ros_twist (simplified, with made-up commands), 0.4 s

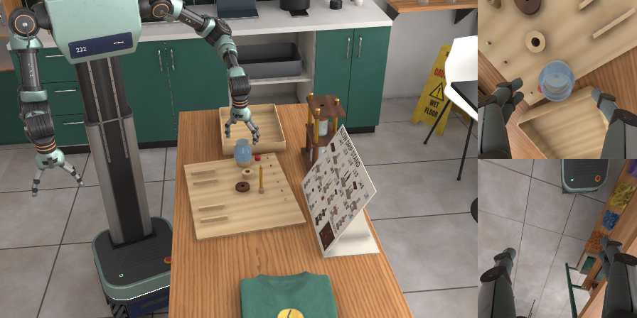R 457 -274 236, 0 0 -100, 0 100 0, 126, tips 0 -75 146, 12 74 147, -12 74 147. L 310 463 142, 1 0 -100, -75 -66 -1, 107, tips 0 63 146, 12 -61 146, -12 -62 147. Base. Camera 1976 -247 1230, -77 32 -55, 41 91 -4

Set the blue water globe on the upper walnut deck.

right_twist: {linear: {x: 0.000, y: 0.000, z: 0.000}, angular: {x: 0.00, y: 0.00, z: 0.00}}
right_gripper: {position: 0.126}
right_thumb: {thumb_x: 0.000, thumb_y: 0.000, thumb_z: 0.000}
right_index: {index_x: 0.000, index_y: 0.000, index_z: 0.000}
right_middle: {middle_x: 0.000, middle_y: 0.000, middle_z: 0.000}
left_twist: {linear: {x: -0.001, y: 0.003, z: -0.113}, angular: {x: 0.00, y: 0.00, z: 0.00}}
left_gripper: {position: 0.075}
left_thumb: {thumb_x: 0.000, thumb_y: -0.016, thumb_z: 0.000}
left_index: {index_x: 0.000, index_y: 0.038, index_z: 0.000}
left_middle: {middle_x: 0.000, middle_y: 0.037, middle_z: 0.001}
cmd_vel: {linear: {x: 0.000, y: 0.000}, angular: {z: 0.000}}
